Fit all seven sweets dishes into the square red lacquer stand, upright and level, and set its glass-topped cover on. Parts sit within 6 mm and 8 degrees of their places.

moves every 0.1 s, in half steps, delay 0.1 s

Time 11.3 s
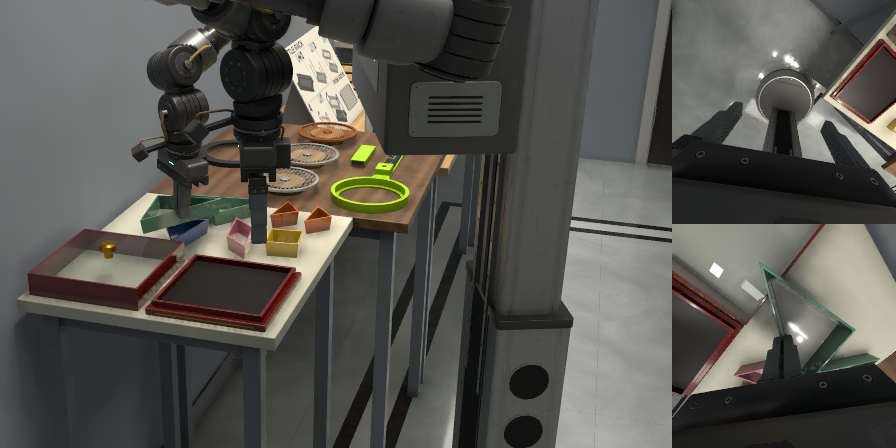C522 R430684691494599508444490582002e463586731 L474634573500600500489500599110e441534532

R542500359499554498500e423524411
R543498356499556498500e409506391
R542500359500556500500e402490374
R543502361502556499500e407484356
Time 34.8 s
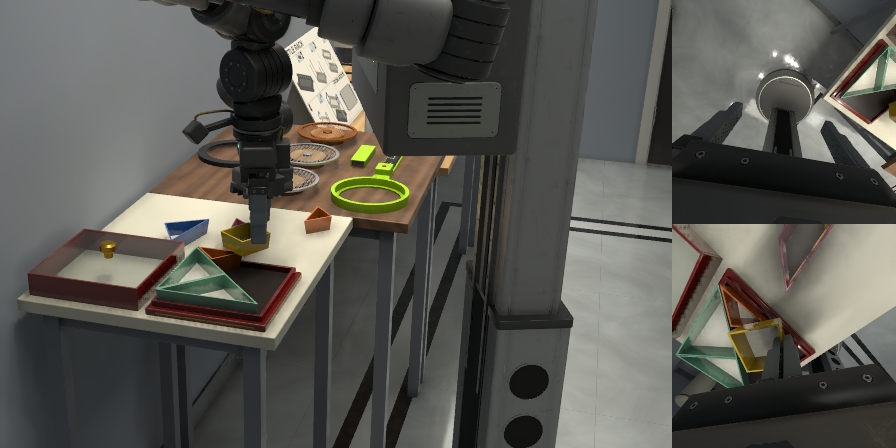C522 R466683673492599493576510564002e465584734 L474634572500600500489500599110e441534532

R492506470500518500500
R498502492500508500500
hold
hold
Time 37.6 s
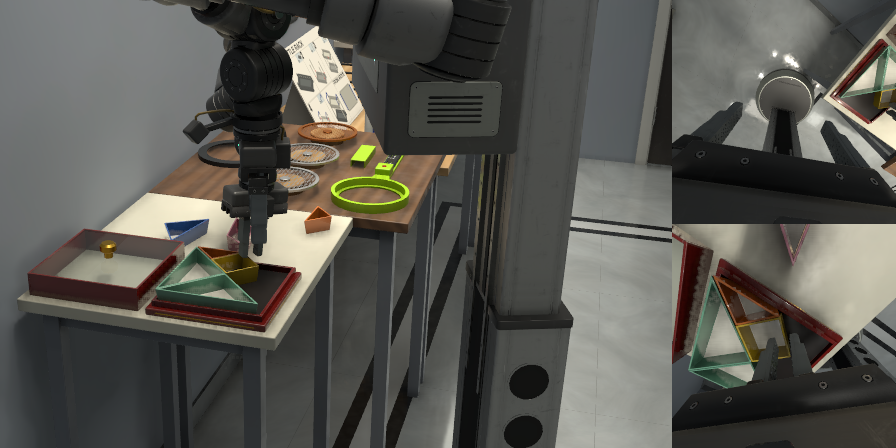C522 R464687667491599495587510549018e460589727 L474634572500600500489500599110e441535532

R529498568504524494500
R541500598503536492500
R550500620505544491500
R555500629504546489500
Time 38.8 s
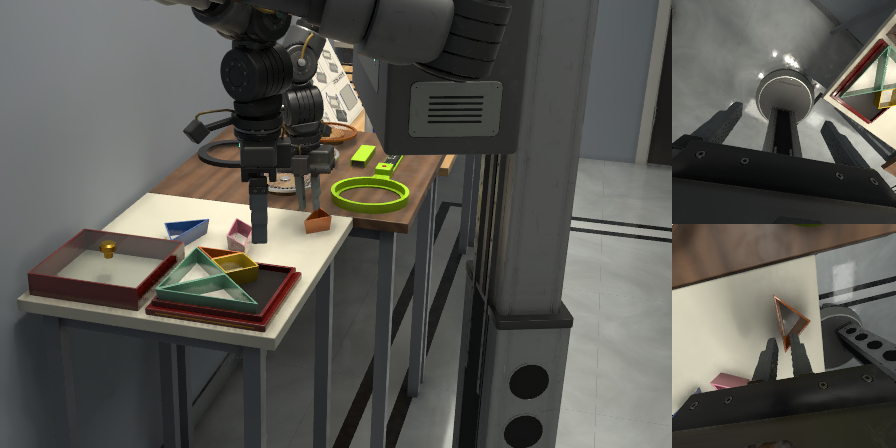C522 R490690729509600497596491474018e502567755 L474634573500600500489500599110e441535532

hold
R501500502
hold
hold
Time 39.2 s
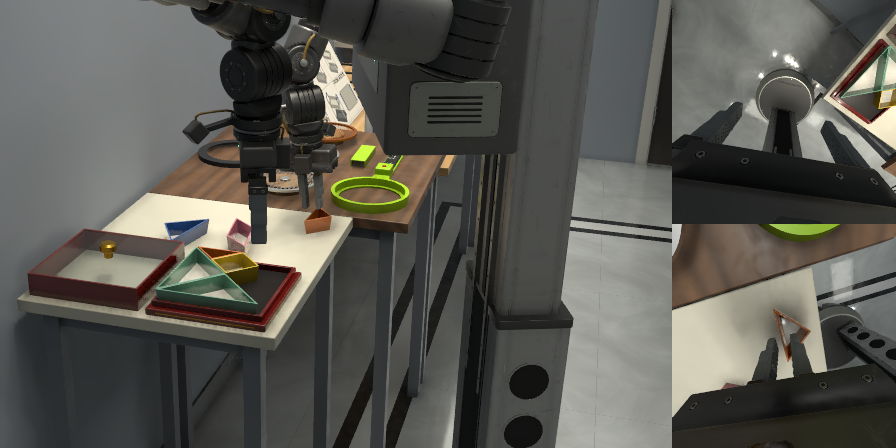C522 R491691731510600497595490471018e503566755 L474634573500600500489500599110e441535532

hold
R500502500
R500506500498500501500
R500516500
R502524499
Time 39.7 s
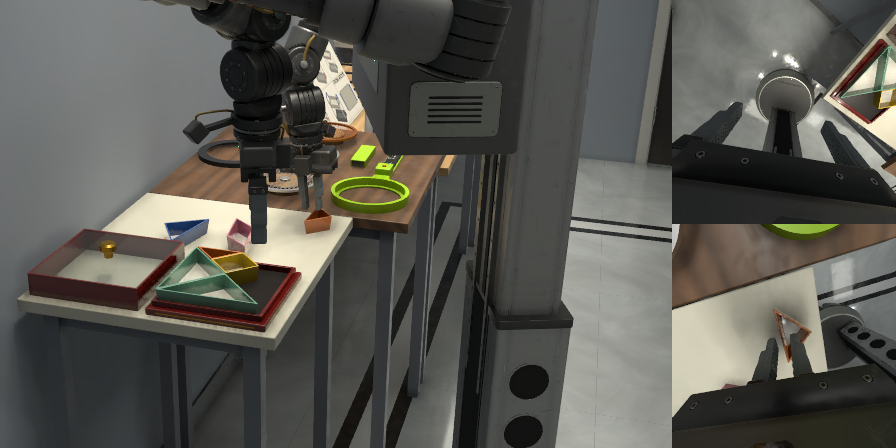C522 R491692731509600497595490471018e502567755 L474634573500600500489500599110e441535532

R502528499
R500526500
R499520498
R500512500500500500482
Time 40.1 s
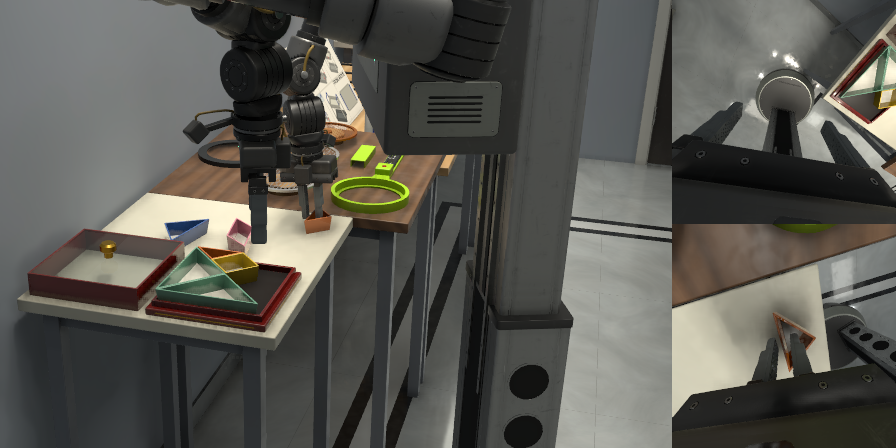C522 R491697731509600497595490471018e500570754 L474634573500600500489500599110e441535532

hold
hold
hold
R499498498500498500500
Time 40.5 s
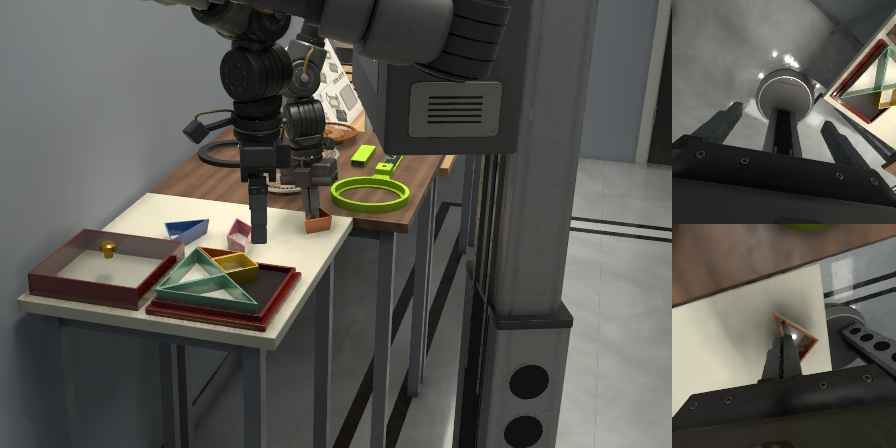C522 R491698731509599496595490471002e499571753 L474634573500600500489500599110e441535532

R498490496500496500500
R496478491500490500500
R493452477500476500500
R490432461500458500500
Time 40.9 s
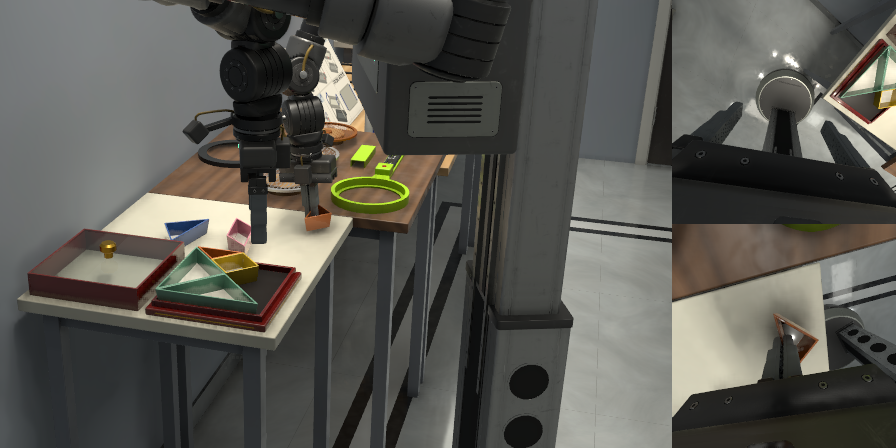C522 R490695730509600497596490476002e500570754 L474634573500600500489500599110e441535532

R484432445500440500500
R479446435500428500500
R478470428500422500500e453518485
R478488428502422499500
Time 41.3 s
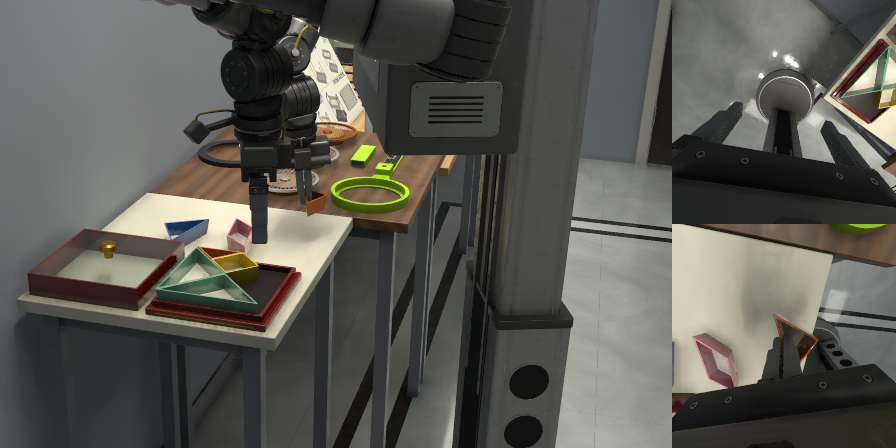C522 R487683717509600502596490524002e498567754 L474634572500600500489500599110e441535532

R475498427500420500500
R478500428500422500500
R480500427500422500500
R479500426500420500500
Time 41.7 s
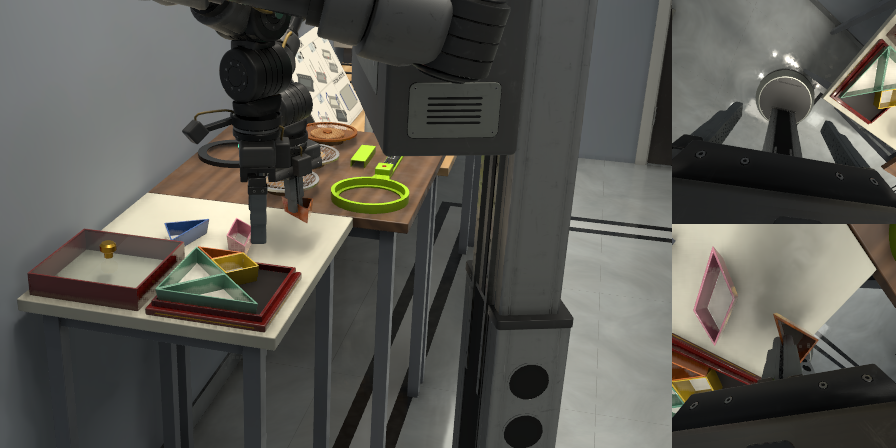C522 R482683704507600506574490566002e487573749 L474634573500600500489500599110e441534532

R479500426500420500500
R477500427500422500500
R477500427500422500500e415534431
R477500427500420500500
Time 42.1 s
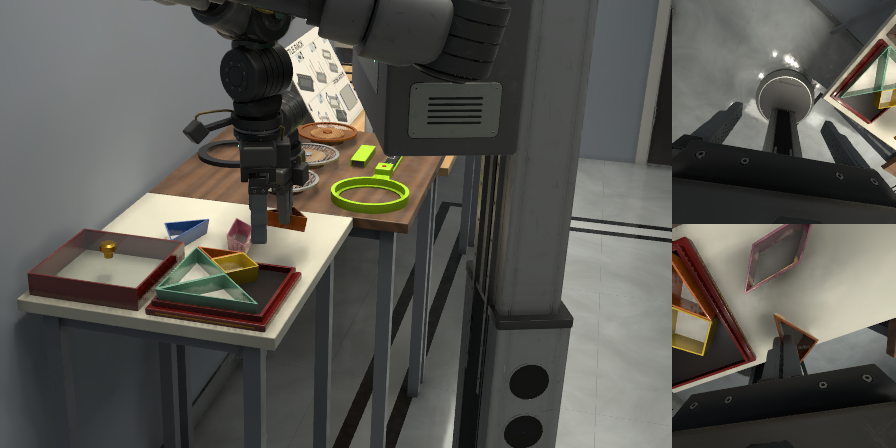C522 R477683688502600509521491597002e467584736 L474634573500600500489500599110e441534532

R478500428500422500500
R478502428500422500500
R478502428500422500500
R477502427501422502500
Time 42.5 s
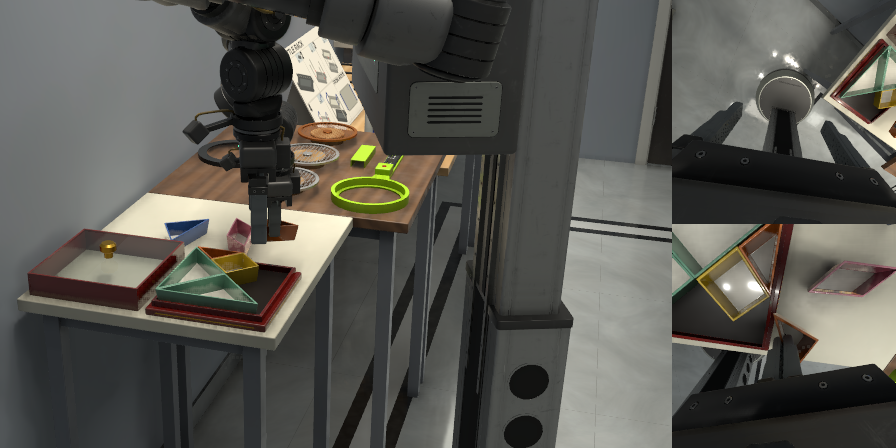C522 R473683673497600509466491594002e454590720 L474634573500600500489500599110e441535532

R477504427501422502500
R479504426500422500500e449508414
R480504427500422500500e448494416
R479502430500424500500e458494425
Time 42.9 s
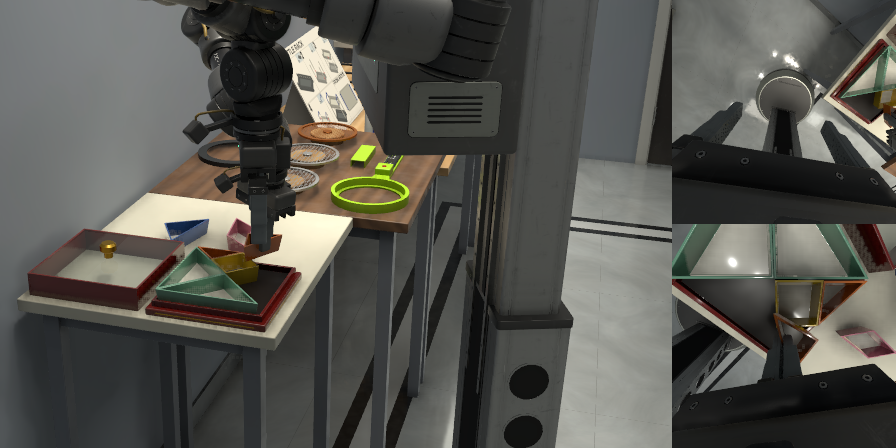C522 R468684658492599506423490563002e443592703 L474634573500600500489500599110e441535532

R483502439500432500500e474500443
R484502450500444500500
R490502467500464500500
R494500483500482500500
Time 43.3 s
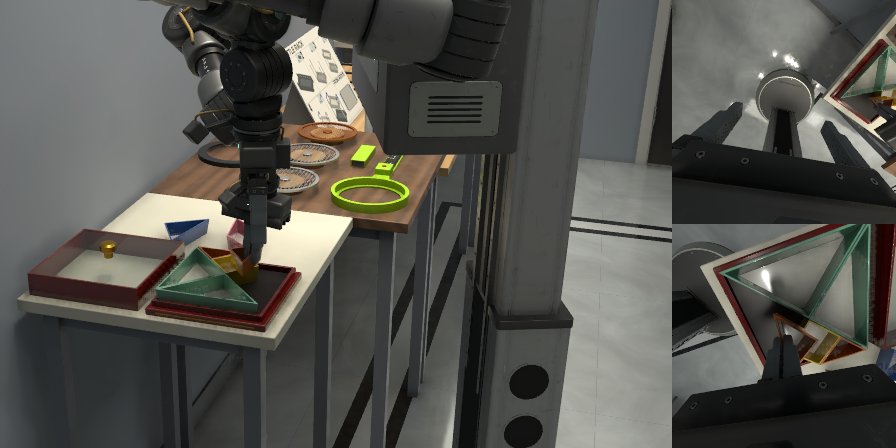C522 R465684649490599503405490530002e439592694 L474634572500600500489500599110e441534532

R499500494
hold
hold
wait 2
R500502500
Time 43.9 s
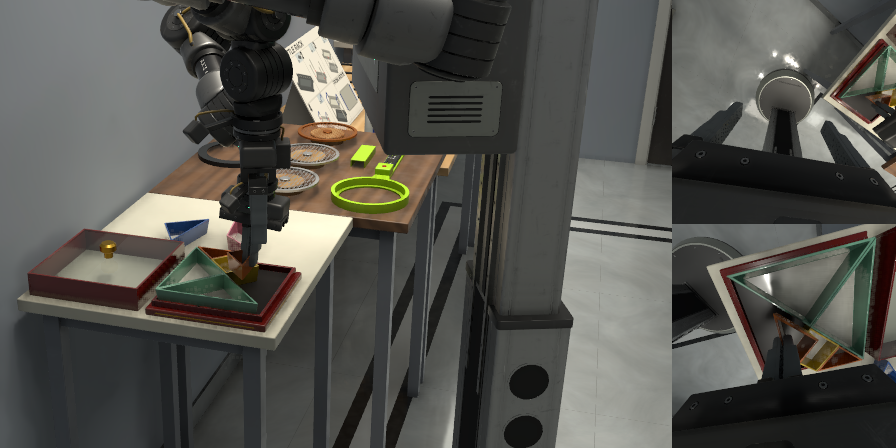C522 R465684647490599503404490525002e439592692 L474634573500600500489500599110e441535532

R500506500
R500516500
R502528499
R500536500
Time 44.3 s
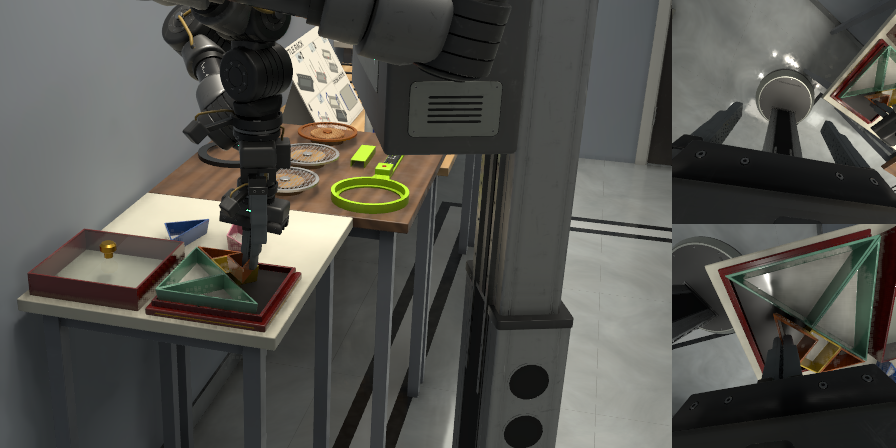C522 R465687647490599503404490526002e439594693 L474634572500600500489500599110e441535532

R500538500
R500532500
R502522499
R502512499498500501500
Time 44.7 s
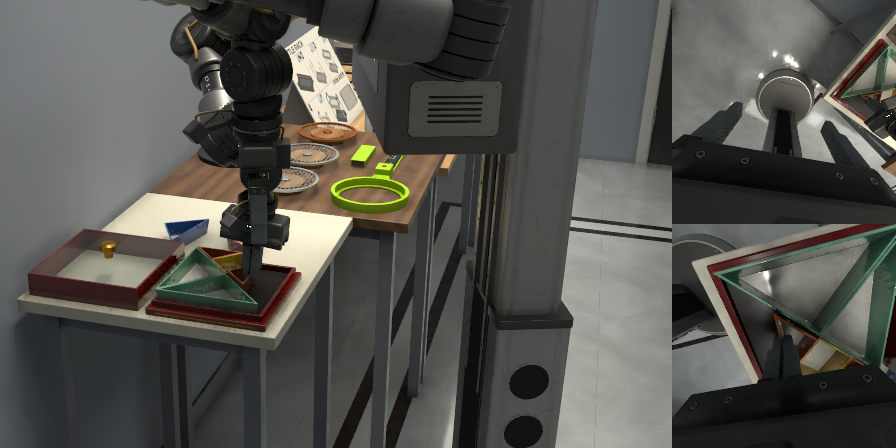C522 R465694647490599503404490526002e443599695 L474634573500600500489500599110e441535532

R502504499
hold
hold
R500500500500500500516
hold
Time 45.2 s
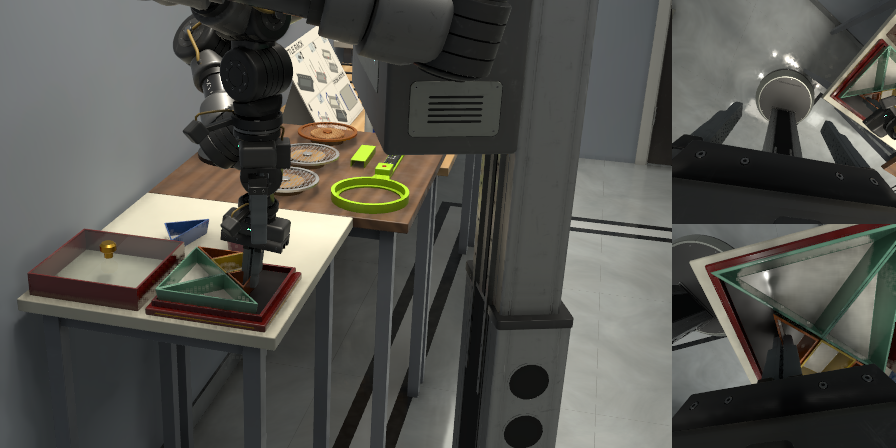C522 R465695647490599502404490526002e444599696 L474634573500600500489500599110e441535532

hold
hold
R500494500
R500484500
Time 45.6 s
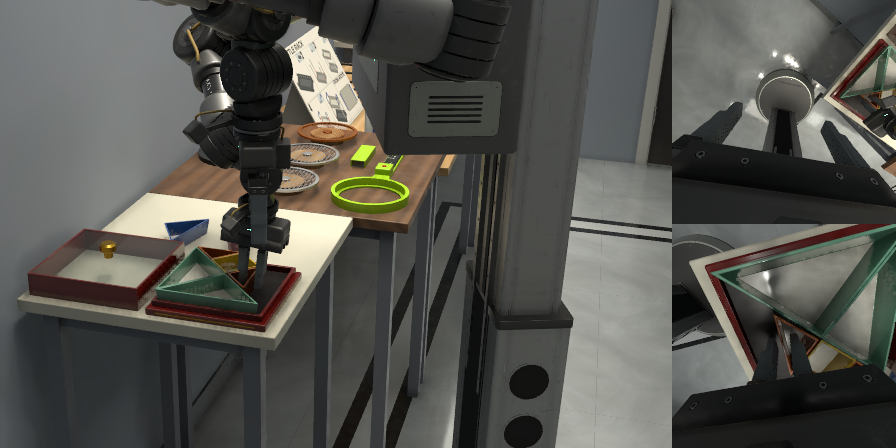C522 R465695647490599502404490526018e443599696 L474634573500600500489500599110e441535532

R500472500
R500462500
R498464510
R498480528500498500500
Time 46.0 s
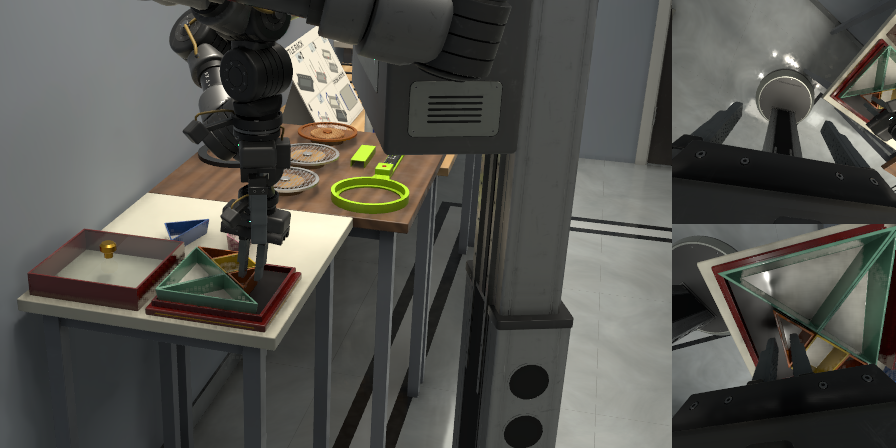C522 R465689647490599502404490525018e441595695 L474634573500600500489500599110e441535532

R496494560502496499500
R493500595502492499500
R489500623500492500500e580456653
R489500641500490500500
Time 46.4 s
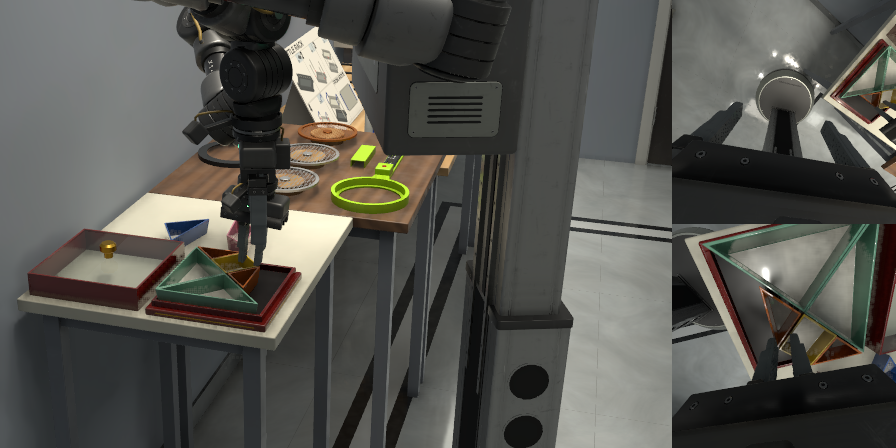C522 R464687658490599503403490523018e446592708 L474634572500600500489500599110e441535532

R489502646500490500500
R488504644500488500500
R489510632498490501500
R490516612498490501500
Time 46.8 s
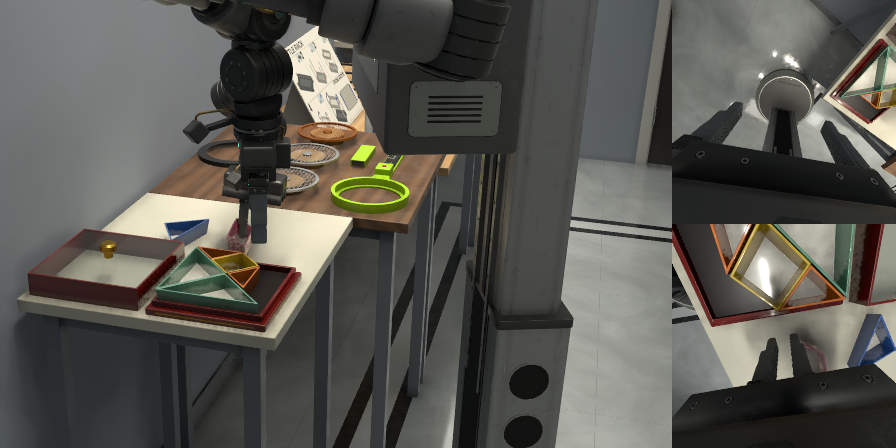C522 R461688690490600502402490515018e474579741 L474634573500600500489500599110e441535532

R493516581
R494512547500496500500
R498506519
hold
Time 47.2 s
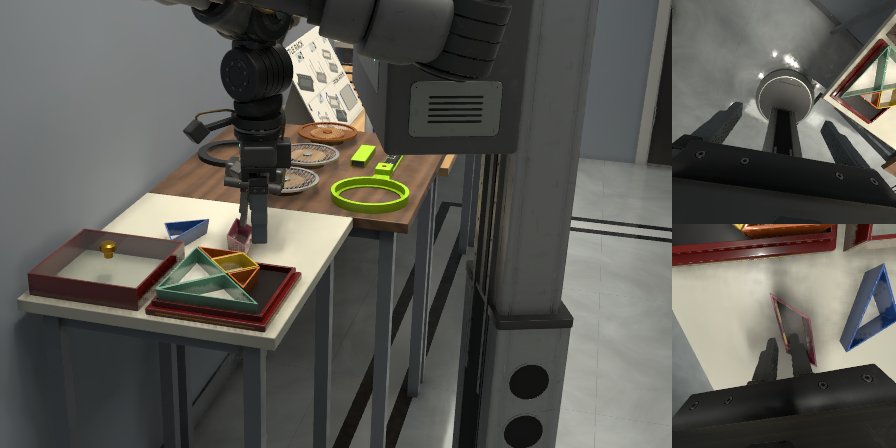C522 R460691704490600501401490512018e481576746 L474634573500600500489500599110e441535532

R500500500
hold
hold
R502502499
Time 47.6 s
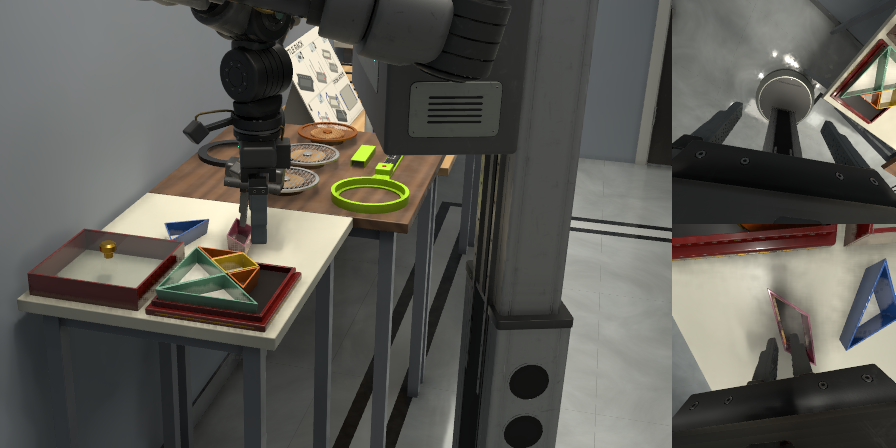C522 R460691705490600501401490512018e482576746 L474634573500600500489500599110e441535532

R502506499
R502514499
R500522500
R500528500e483514488
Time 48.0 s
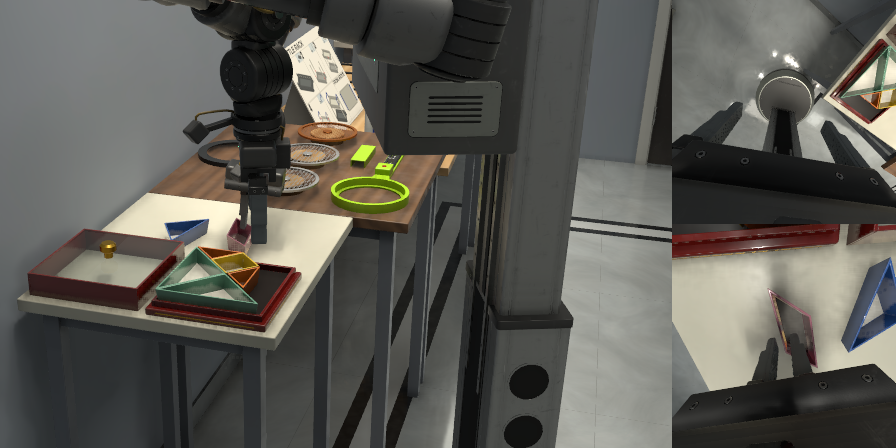C522 R461694705490600501401490512018e481577746 L474634573500600500489500599110e441535532

R500528500
R499518498501498502500
R503510501502498499482
R502504499500500500500
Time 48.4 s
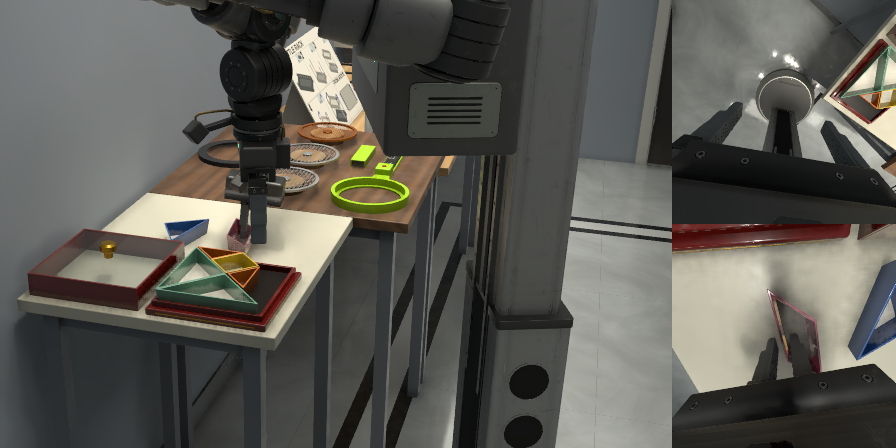C522 R460698705490599501401490511018e479579744 L474634573500600500489500599110e441534532

hold
hold
hold
hold
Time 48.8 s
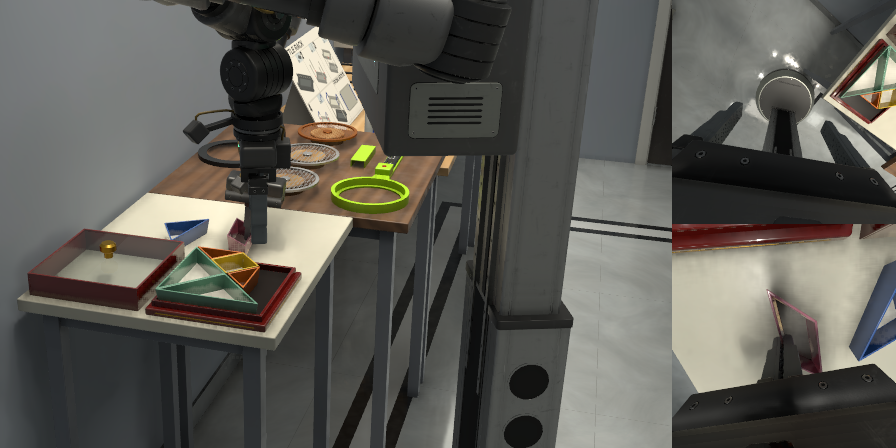C522 R461698705490599501401490511002e479580744 L474634573500600500489500599110e441534532

R500498500
R500492500
R500480496
R503456483
R506436463500502500500
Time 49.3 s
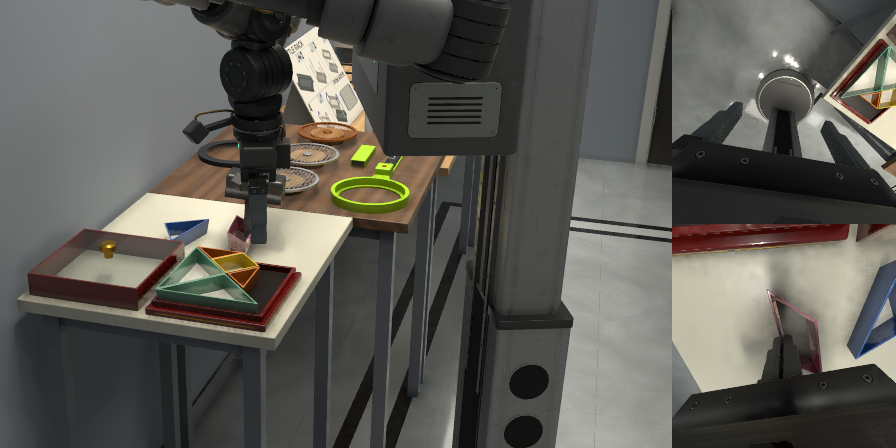C522 R461694704490599501401490511002e479578745 L474634573500600500489500599110e441535532

R515432430500504500500
R522444400502506499500
R527466378502508499500
R527484369500508500500e380550392
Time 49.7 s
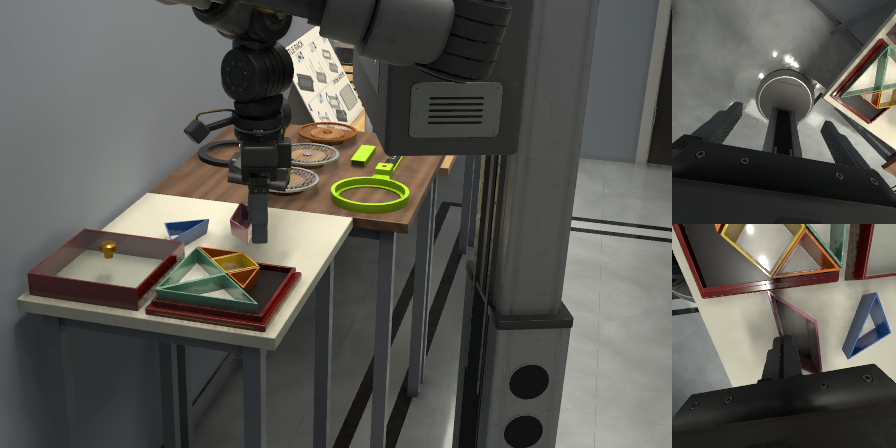C522 R465683686490599502402490515002e470579739 L474634573500600500489500599110e441534532

R530498361500508500500e363560353
R529502363500508500500e365560317
R529504363500510500500
R529504368500510500500
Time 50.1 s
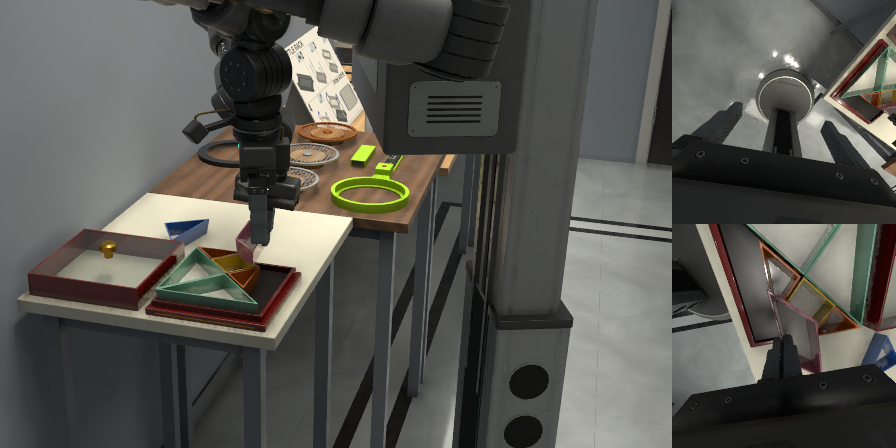C522 R470683659490599502403490520002e444591705 L474634573500600500489500599110e441535532

R527506387500508500500e441530304
R522508409502506499500e460508332
R512506443500504500500e480496392
R507504470
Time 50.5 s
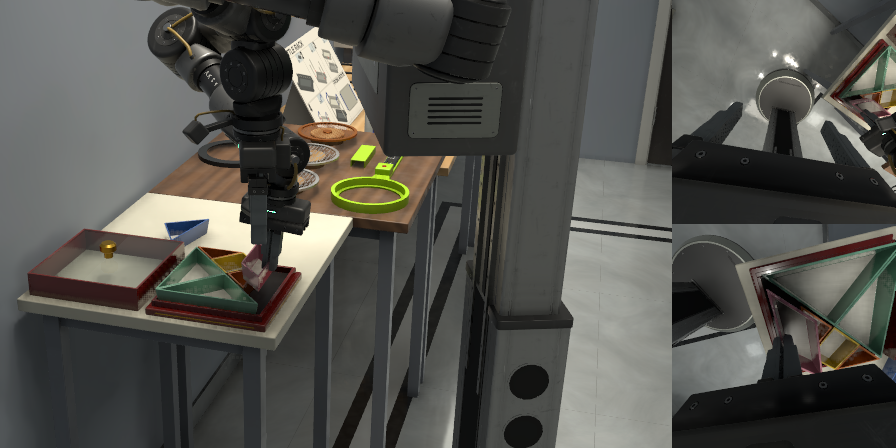C522 R474684641490599503403490524002e436595678 L474634572500600500489500599110e441534532

hold
hold
R500500500
hold
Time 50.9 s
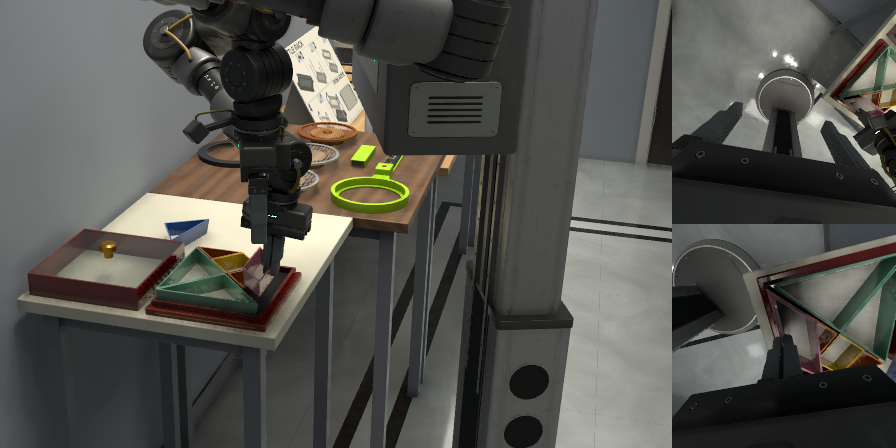C522 R475685639490599502404490525002e435595671 L474634573500600500489500599110e441535532

hold
hold
R500502500
R500506500500502500500
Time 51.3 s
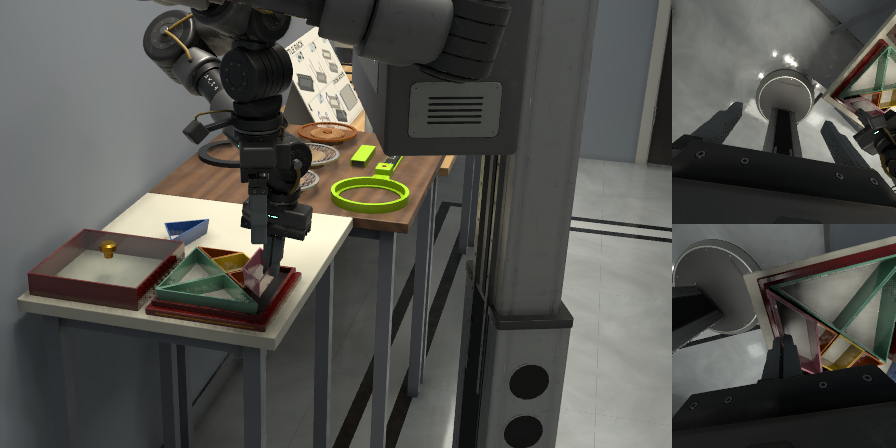C522 R475685639490599503404490525002e435595671 L474634572500600500489500599110e441535532

R499516498
R499526498
R502534499
R503536501
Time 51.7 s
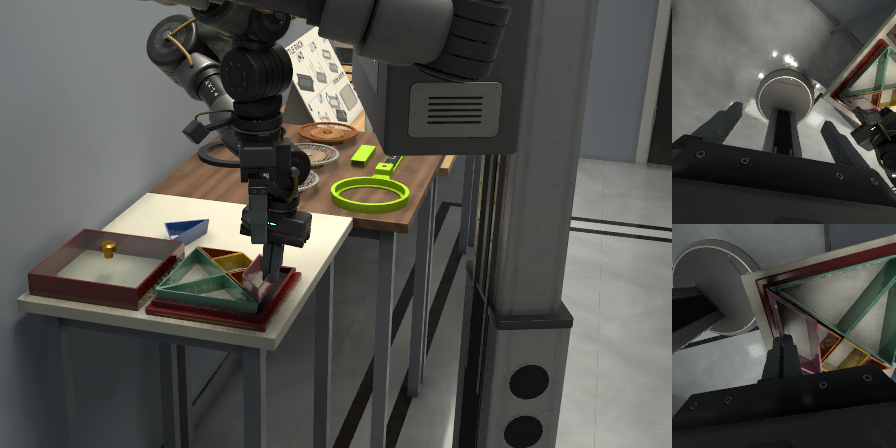C522 R475689638490599503404490526002e436597672 L474634572500600500489500599110e441535532

R503530501
R502522499
hold
R500504500
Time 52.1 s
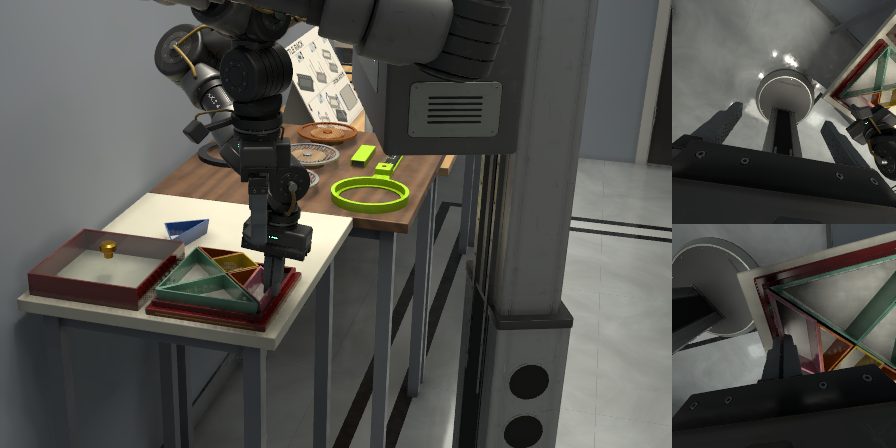C522 R475695638490599503404490526002e439602676 L474634573500600500489500599110e441535532

R500500500
hold
hold
R500500500500500500516
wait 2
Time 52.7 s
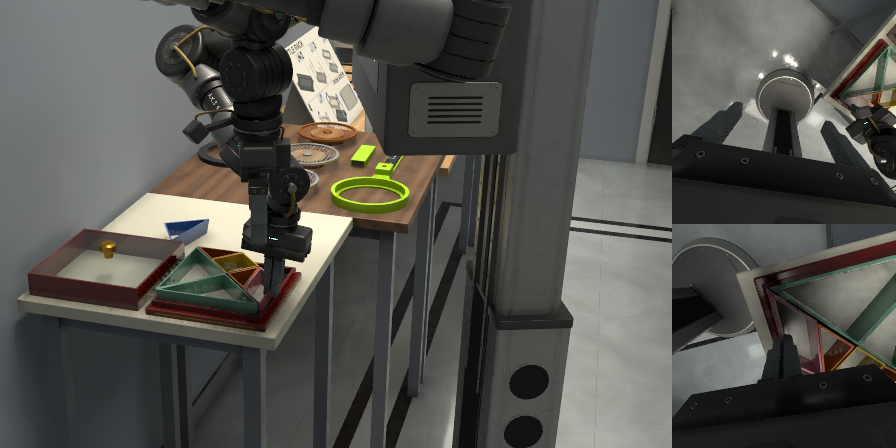C522 R475695638490599502404490525002e439602676 L474634573500600500489500599110e441535532

hold
hold
hold
R500494500
R500482500
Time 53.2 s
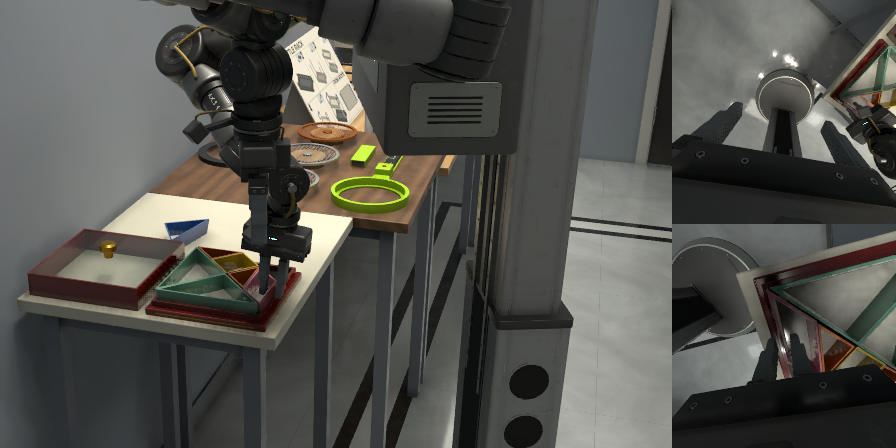C522 R475695638490599503404490526018e439602676 L474634573500600500489500599110e441535532

R500470500
R498462501
R492466511500504500500
R483480529501512497500
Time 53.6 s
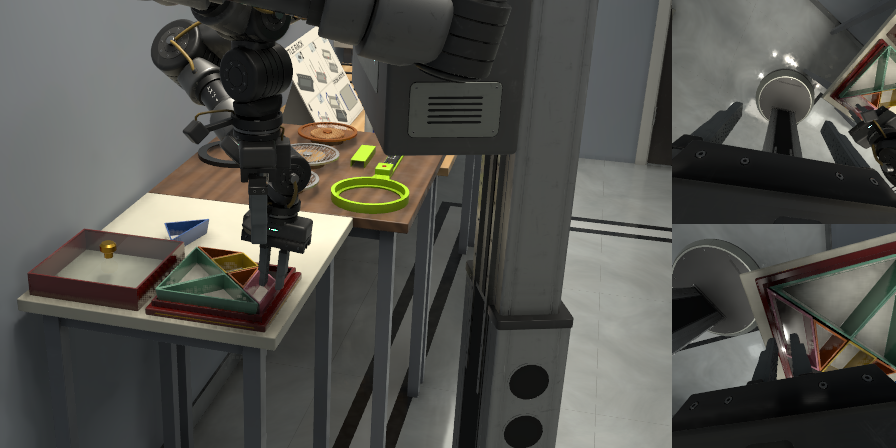C522 R475688639490599502404490526018e436597674 L474634572500600500489500599110e441535532

R464494558500522496500
R443500588497532495500
R428502611496540493500e545442683
R419500625494546492500e564434676
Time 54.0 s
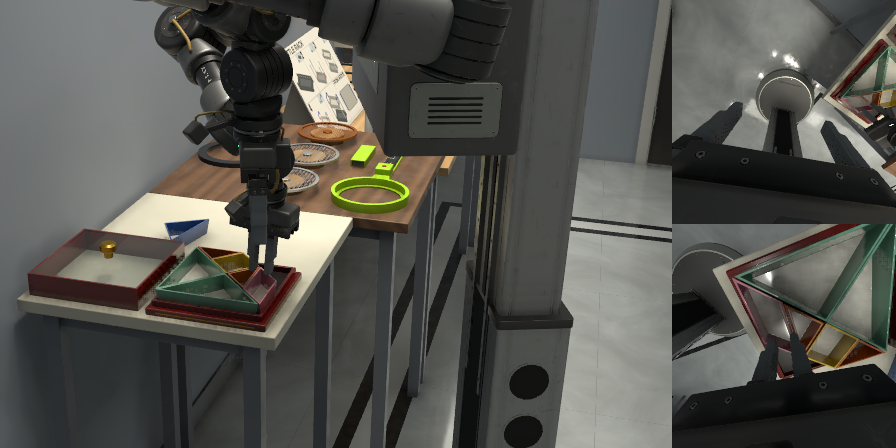C522 R468687648493600503408492538018e438592691 L474634572500600500489500599110e441535532

R417498626494548492500
R417498626495548494500
R416498624493548495500
R418502623493548495500
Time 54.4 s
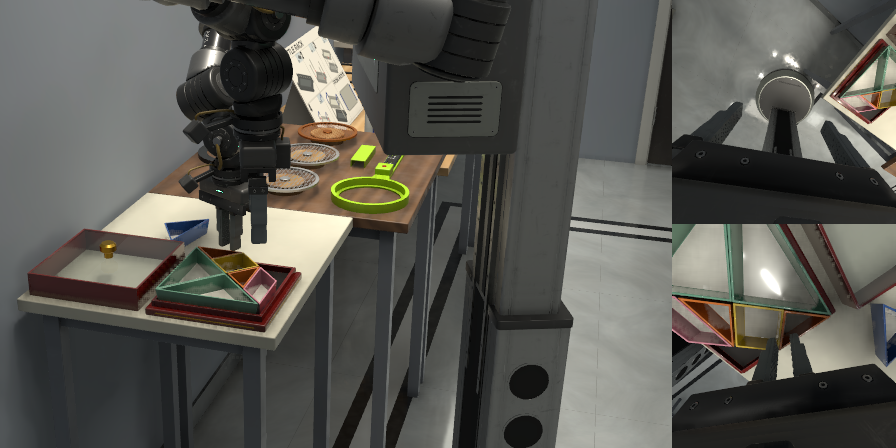C522 R452687674499600501425499566018e451580723 L474634573500600500489500599110e441535532

R417506626493548495500
R416512624493546495500e531482532
R422514614492542497500e517492516
R432512598495538498500
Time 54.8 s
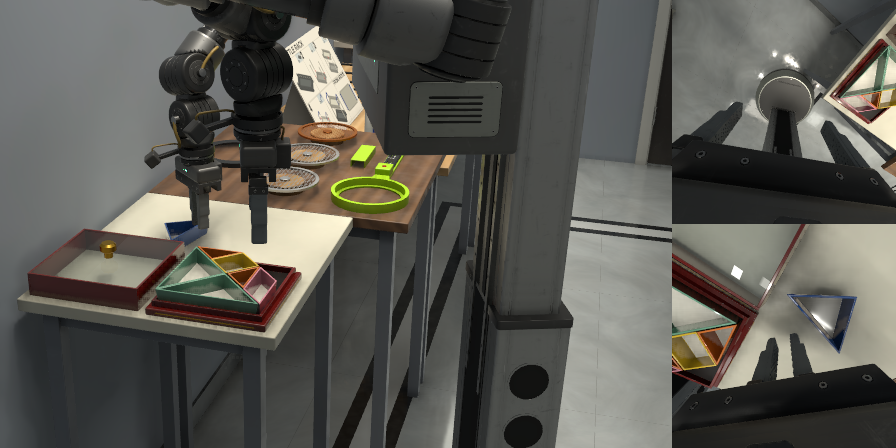C522 R435688699503600495451506587018e462574734 L474634573500600500489500599110e441535532

R451510573495528498500
R469506542497518499500
R489504519
hold
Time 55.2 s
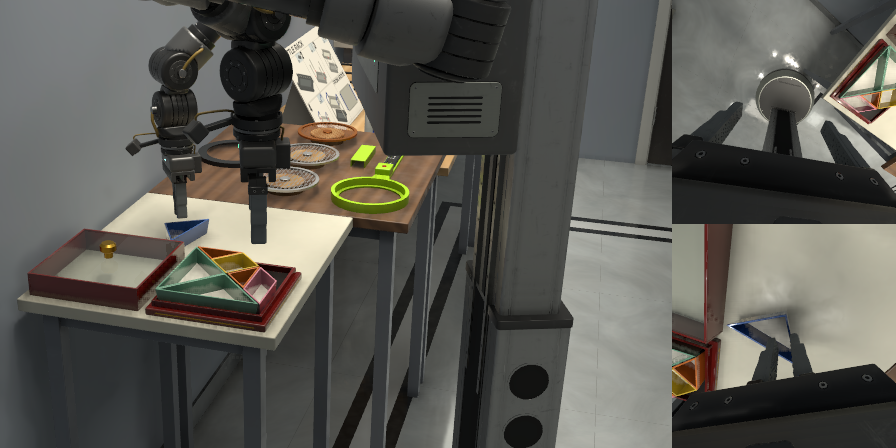C522 R424690715503599490470510595018e462575734 L474634573500600500489500599110e441534532

hold
hold
hold
R500502500
